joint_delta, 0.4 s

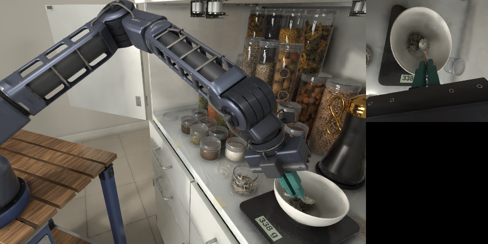R joints 112 -61 98 107 91 51 58, 911 120 106, 55 6 -84, 82 -26 52, 6. Camera 818 -293 453, -33 83 -46, 93 37 0

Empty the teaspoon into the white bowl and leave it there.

R539515519461441580679494
